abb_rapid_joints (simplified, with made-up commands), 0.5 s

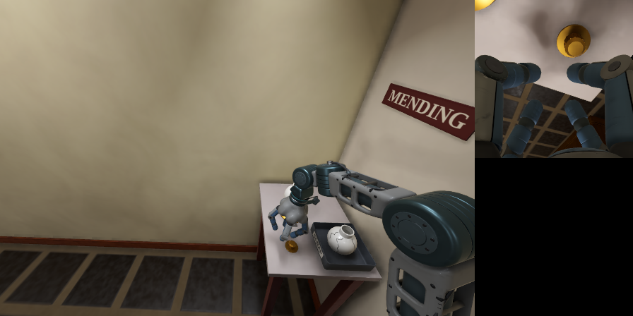R joints 73 -91 16 104 -18 60 -127, 436 11 87, -7 14 -99, -94 33 11, 48, tips 0 -34 157, 34 0 157, 0 33 157, -33 0 158. Torso joints 503. Base. Camera 29 168 694, 83 5 -56, 6 -100 0
MoveAbsJ [73.0,-90.6,15.9,104.2,-17.9,59.9,-127.0], v10, fine, tool0;
g_MoveTo 47.8;
Set_thumb [0.0,-33.5,157.4];
Set_index [33.6,0.0,157.0];
Set_middle [0.0,33.3,157.0];
Set_ring [-33.3,0.0,157.6];
Set_torso [502.7];
Set_base [0.0,0.0,0.0];

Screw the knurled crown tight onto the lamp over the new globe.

MoveAbsJ [75.4,-97.3,13.2,111.6,-2.3,55.2,-140.7], v100, fine, tool0;
g_MoveTo 48.1;
Set_thumb [0.0,-34.0,157.0];
Set_index [34.0,0.0,157.1];
Set_middle [0.0,33.6,157.1];
Set_ring [-34.0,0.0,156.8];
